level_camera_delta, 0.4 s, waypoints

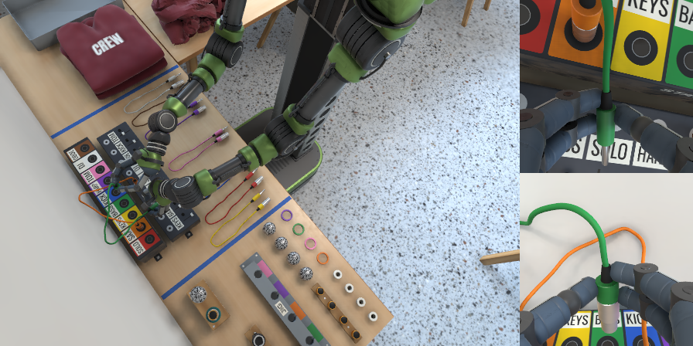R -339 1037 336, -75 24 -62, -64 -6 76, 10, tips 0 -14 144, 12 11 146, -12 15 146. L -262 1169 301, -40 89 -22, -71 -15 69, 7, tips 0 13 144, 12 -10 146, -12 -12 147. Base. Camera 2020, 9 93 35, 100 -9 0

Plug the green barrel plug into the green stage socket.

R491522489495500504490t500517492i500486493m500483493 L498503481471502521493t500481491i500516493m500516493 B500500500
